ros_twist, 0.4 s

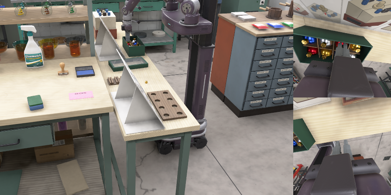R 328 -415 133, 0 -1 -100, 0 -100 1, 13. L 397 -164 81, 0 0 -100, -1 -100 0, 4. Base. Camera 882 2032 841, -25 -84 -49, -96 27 2

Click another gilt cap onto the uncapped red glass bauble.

right_twist: {linear: {x: 0.001, y: -0.001, z: -0.001}, angular: {x: 0.00, y: 0.00, z: 0.00}}
right_gripper: {position: 0.013}
left_twist: {linear: {x: 0.002, y: -0.001, z: 0.019}, angular: {x: -0.01, y: 0.00, z: 0.00}}
left_gripper: {position: 0.019}
cmd_vel: {linear: {x: 0.000, y: 0.000}, angular: {z: 0.000}}
